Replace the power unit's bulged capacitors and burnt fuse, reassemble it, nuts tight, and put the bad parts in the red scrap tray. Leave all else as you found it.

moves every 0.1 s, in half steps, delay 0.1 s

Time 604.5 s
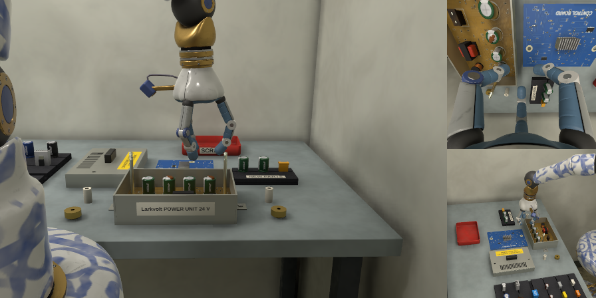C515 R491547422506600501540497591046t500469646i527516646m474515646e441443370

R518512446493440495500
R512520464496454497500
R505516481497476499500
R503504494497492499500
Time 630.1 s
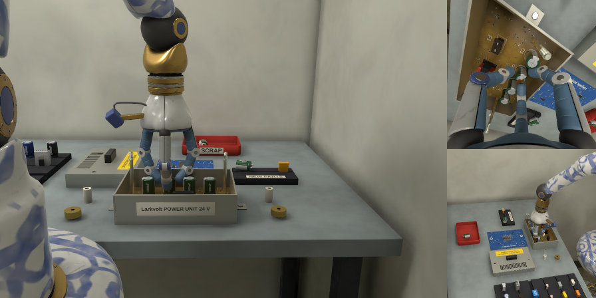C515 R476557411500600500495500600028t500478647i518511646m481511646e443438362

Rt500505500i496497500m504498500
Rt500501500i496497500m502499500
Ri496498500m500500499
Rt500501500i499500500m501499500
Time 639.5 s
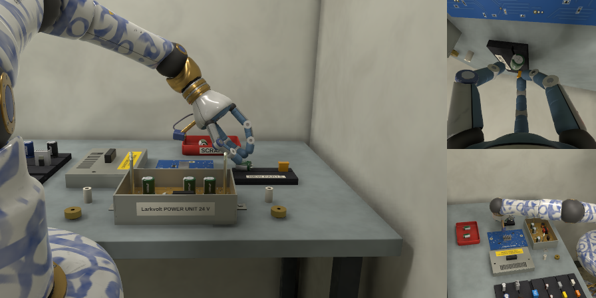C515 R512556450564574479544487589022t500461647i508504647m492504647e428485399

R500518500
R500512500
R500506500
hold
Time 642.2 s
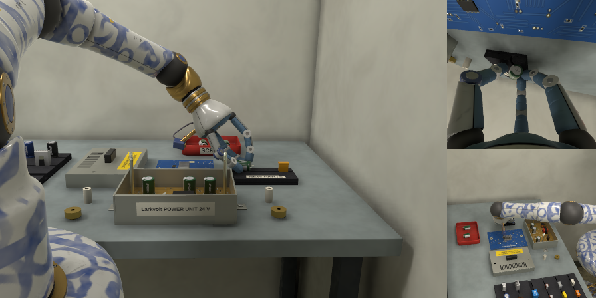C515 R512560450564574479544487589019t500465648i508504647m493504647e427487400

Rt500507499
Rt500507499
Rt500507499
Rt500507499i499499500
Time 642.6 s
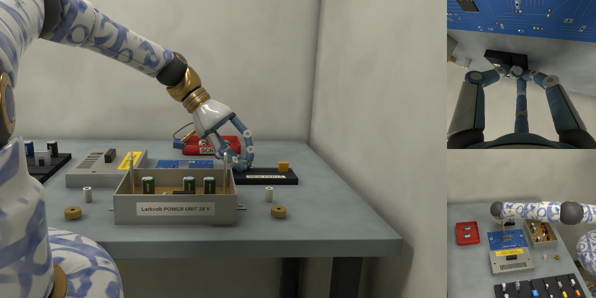C515 R512560450564574479544487589015t500471647i508505647m493505647e427487400

Rt500508498i498497499m501498499
Rt500509498i498495499m502497499
Rt500509497i498494498m502495498
Rt500510497i498493498m503493498
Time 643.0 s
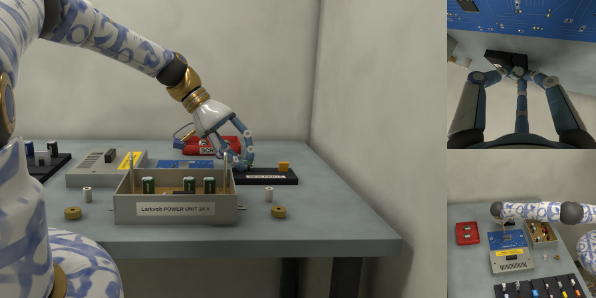C515 R512560450564574479544487589014t500474648i508506648m493506647e427487400

Ri497492497
R500498500
R500496500
R500492500
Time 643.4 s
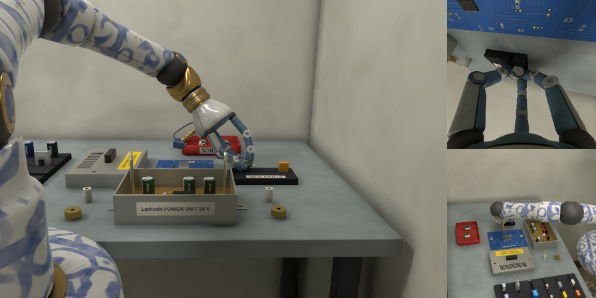C515 R512560450564574479544487589014t500474648i508506647m493505648e427487400

R502490499
R502484499
R500480500
R499476498
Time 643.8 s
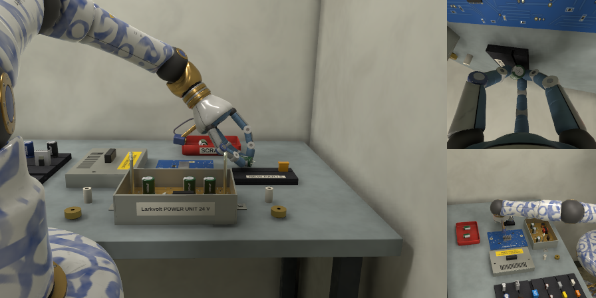C515 R512557450564574479544487589014t500474648i508505647m493505648e427486399

R500472500
R500472500
R500478500
R500488500
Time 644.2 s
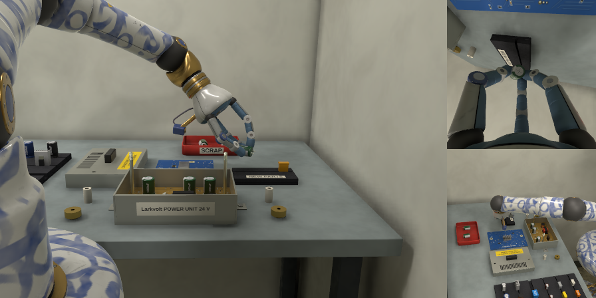C515 R512551450564574480544487589014t500474648i508505647m493505648e427483398

hold
hold
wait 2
R505496493528510514500
R511496487555520529500
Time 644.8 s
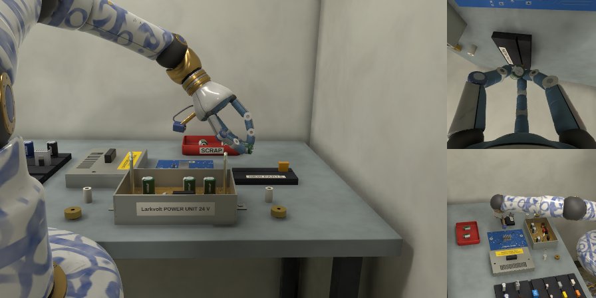C515 R512551450564574479544487589014t500474648i508505647m493505648e427482398

R513494482563524536500
R512496484563526538500
R514498483562528541500
R514500483558528543500
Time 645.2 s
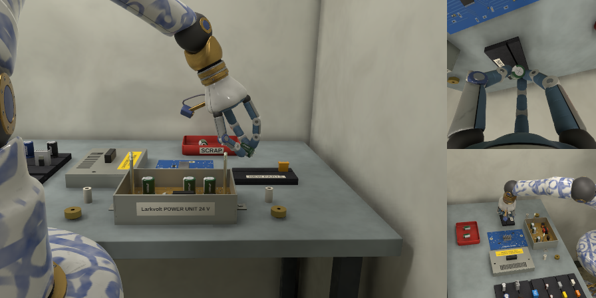C515 R513550448542590507565465568014t500474648i508505647m493505648e435463389

R514500483554526548500e602432436
R512502484552526551500e612448435
R512504484549526555500e616468437
R512506484548524558500e610488450
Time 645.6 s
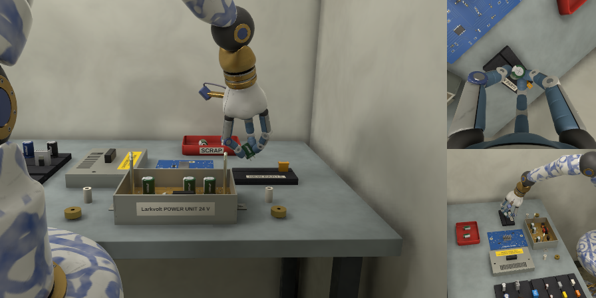C515 R515551445516591539588469536014t500474648i508505647m493505648e456448376

R510510490547522559500
R509510495541520557500
R505506497528512537500
R502502499
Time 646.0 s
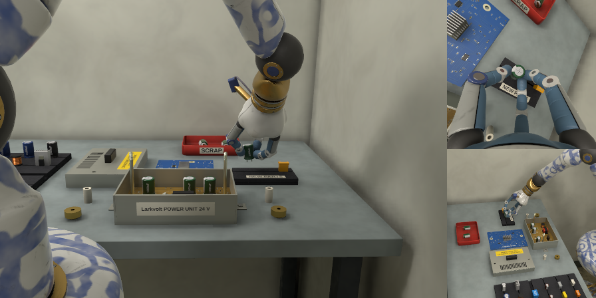C515 R516552443490574566599501513014t500474648i508505647m493505648e476448368

hold
hold
hold
hold
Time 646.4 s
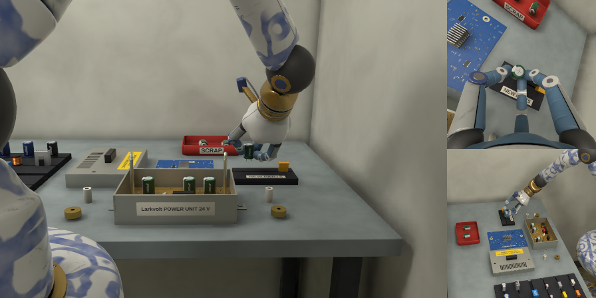C515 R517553443487570570599506512014t500474648i508505647m493505648e479449368

hold
R501510502
R501518502
R501520502
R500516500
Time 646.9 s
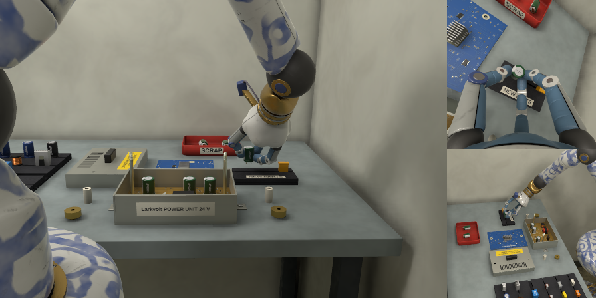C515 R517555444487570570599507512014t500474648i508505647m493505648e480451369

R500514500
R500510500
R500504500
hold
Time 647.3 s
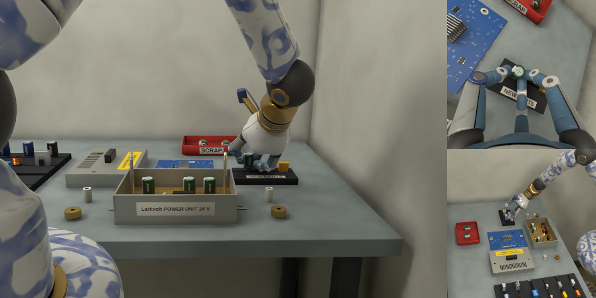C515 R517558444487570570599507512014t500474648i508505647m493505648e481452370

R500500500
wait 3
R500502500
R500504500
R500504500
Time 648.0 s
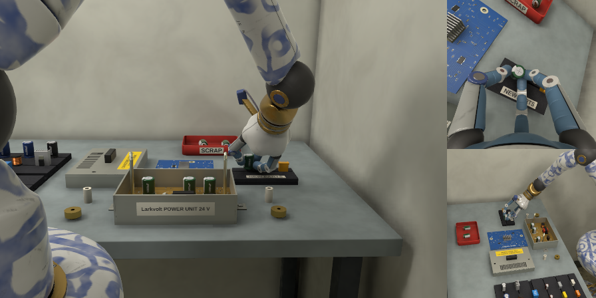C515 R517558444487570570599506512014t500474648i508505647m493505648e481453370

R500504500
R500504500
R500504500
R500504500
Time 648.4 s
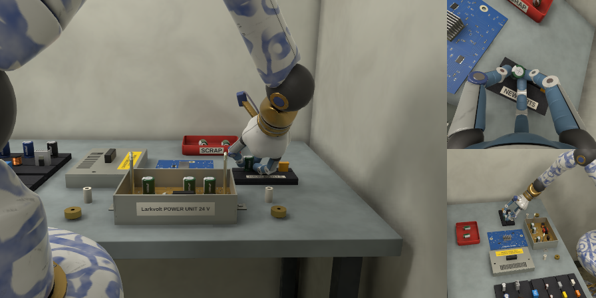C515 R517559444487570570599506512014t500474648i508505647m493505648e482453370

R500504500
R500504500
hold
R500500500
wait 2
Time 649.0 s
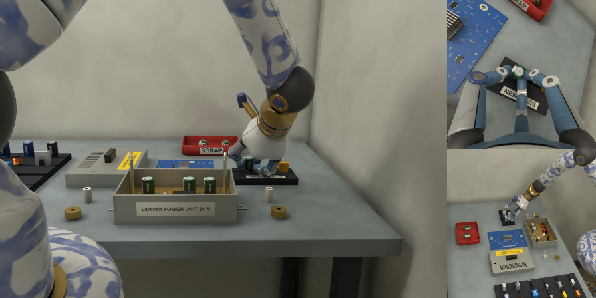C515 R517560444487570570599507512013t500474648i508505647m493505647e482454371

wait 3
Rt500504499m499499500
R500500500498500501500t500502499
hold
Rm500500499
Ri498497499
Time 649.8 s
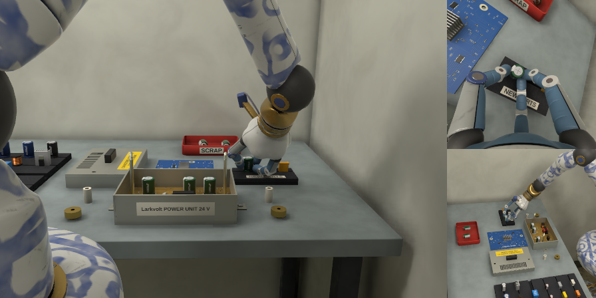C515 R517560444487570570599507512015t500471648i508504647m492504648e482454371

Rt500505499
Rt500499499i499500499m501499499
Rm501499500
hold
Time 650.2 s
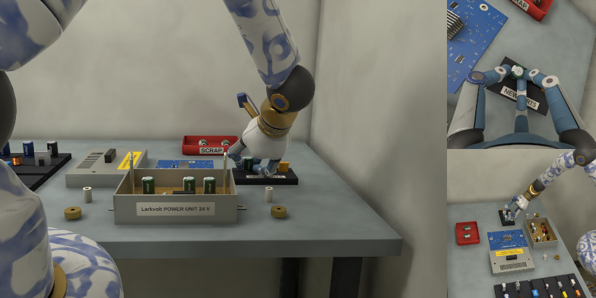C515 R517560444487570570599507512015t500471648i508505647m492505647e482454371

Rt500498500
Rt500497500
Rt500497500
Rt500497501
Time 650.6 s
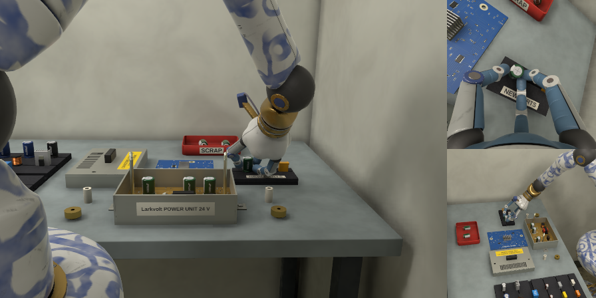C515 R517560444487570570599507512017t500468647i507505647m493504647e482454371

Rt500498500
hold
Rt500498500
Rt500498500
hold
Rt500498500
Rt500498499i501501500m499501500
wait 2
Ri501500500m499501500
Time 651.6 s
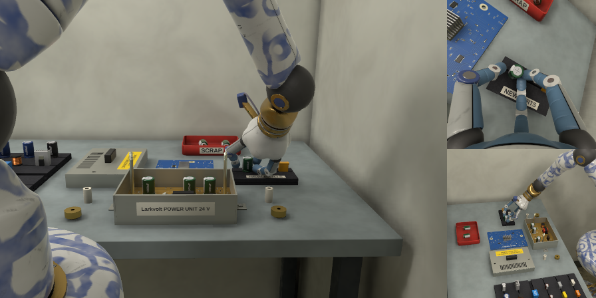C515 R517560444487570570599507512022t500462647i509505647m492505647e482454371

Ri501500500
Ri501500500
Ri501501500m498500500
hold
hold
Rm498500500
hold
hold
Rt500497500i501500500
Rm498500500
hold
Ri501501500
Rm499501500
hold
Ri501500500
hold
Rm498501501
hold
Rm497501501
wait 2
R500496500
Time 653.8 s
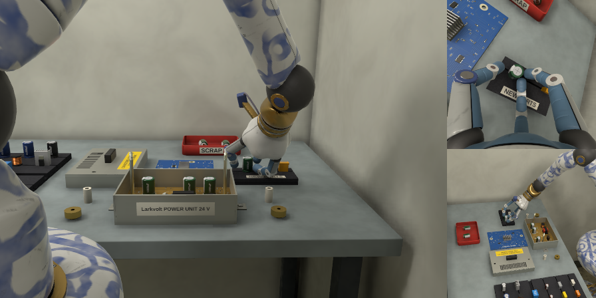C515 R517560444487570570599507512026t500459647i512507647m492505645e482453371

R499492498m497501501
R501486497m497501501
R501476497m498501501
R502460495m499501501
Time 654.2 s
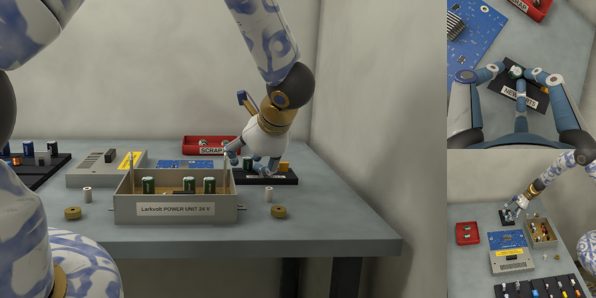C515 R517558443487570570599507512028t500459647i512507647m489506646e481452370

R501446493
R501438493
R501440493
R502464495
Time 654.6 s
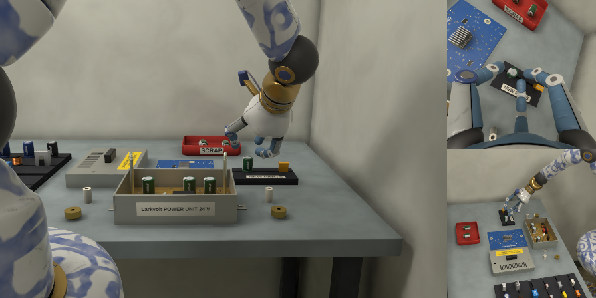C515 R517548442487570570599507512029t500459647i512507647m488506647e478447365

R502488499
hold
hold
R496502505491478480500t500503500i507504500m493504500
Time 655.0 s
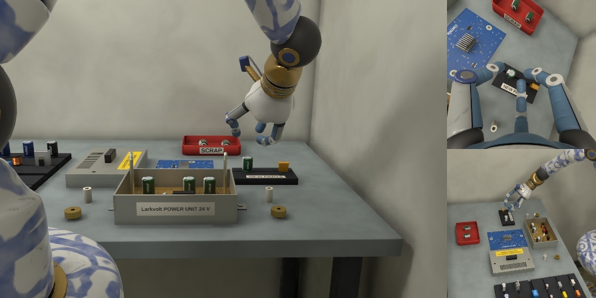C515 R517543442487570570599507512029t500459647i512507647m488506647e476445363

R491504509479456459500t500508500
R489504513474448453500t500512500
R492504511473448456500t500512500
R492506511473444460500t500512500m499501500
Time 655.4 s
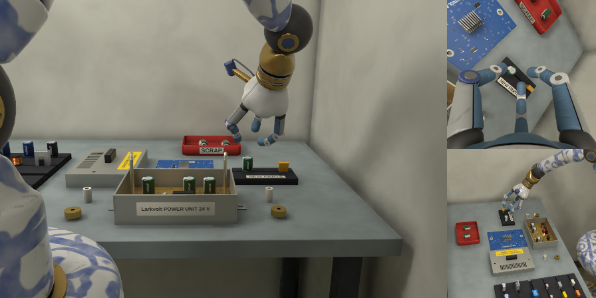C515 R516544443488581557592487538033t500466647i518510647m482510646e472445366

R492508511472442463500t500502499i496498498m504498498
R494510510470440466500t500502500i501500500m500501500
R493510508470438471500t500503500i501501500m499501500
R495510507470438475500i502501501m498501501e485534543
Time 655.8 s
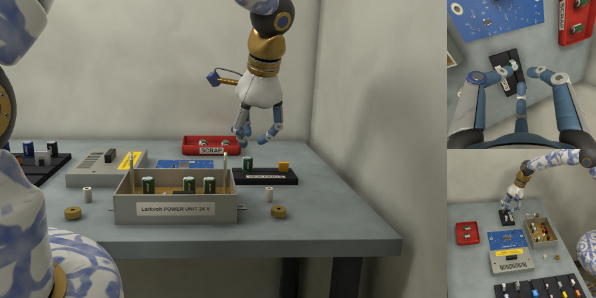C515 R514546445493594534560477576027t500474646i517510646m483510646e468449373

R495510507470436480500
R497512506468436484500
R498514505468440488500
R499508503480462493500
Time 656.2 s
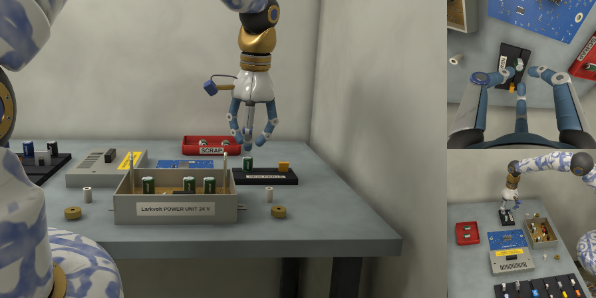C515 R514548445498600509513491599027t500479647i519511647m481511647e466457382

hold
hold
hold
hold
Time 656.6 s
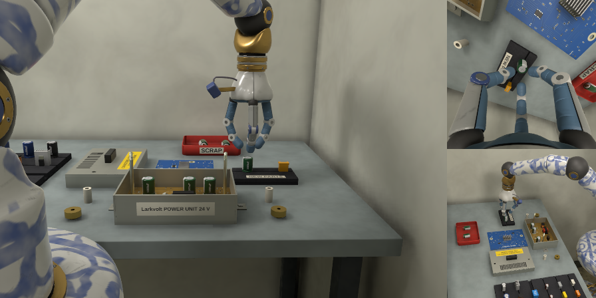C515 R514550445500600500496500600027t500479647i519511647m481511647e466460385

hold
R500500500
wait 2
R497502499500504500500
R495506498500508500500
R495508498
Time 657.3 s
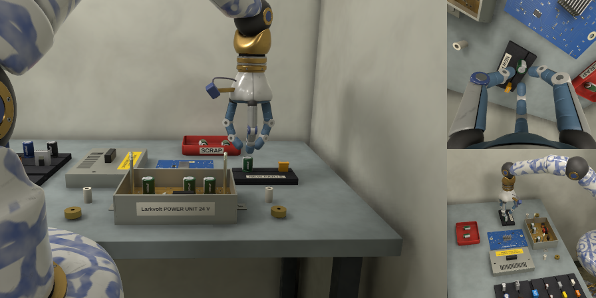C515 R513550445500600500498500600027t500479647i519511647m481511647e466460385

R497508499500502500500
R500512500
R500516500
R500520500
